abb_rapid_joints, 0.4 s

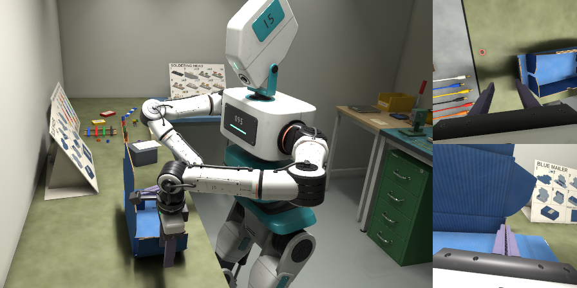R joints 89 6 -135 123 25 -117 149, 459 -141 878, 89 -32 -32, -33 -94 2, 2. L joints 96 50 -99 90 105 -80 27, 498 236 915, -3 -21 -98, -19 -96 21, 59. Torso joints 341. Base. Camera 819 1014 1564, -47 -80 -36, -87 48 6
T_ROB_R: MoveAbsJ [89.0,5.9,-134.9,122.8,25.2,-116.8,148.9], vmax, fine, tool0;
T_ROB_R: g_MoveTo 2.2;
T_ROB_L: MoveAbsJ [96.3,49.7,-98.6,89.6,104.9,-80.3,27.1], vmax, fine, tool0;
T_ROB_L: g_MoveTo 59.5;
Set_torso [340.7];
Set_base [0.0,0.0,0.0];

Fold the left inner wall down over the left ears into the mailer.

T_ROB_R: MoveAbsJ [89.1,6.2,-134.7,122.3,26.3,-114.9,147.7], vmax, fine, tool0;
T_ROB_R: g_MoveTo 0.0;
T_ROB_L: MoveAbsJ [90.8,51.0,-95.0,87.6,114.0,-75.2,21.7], vmax, fine, tool0;
Set_torso [338.8];
Set_base [0.0,0.1,0.0];
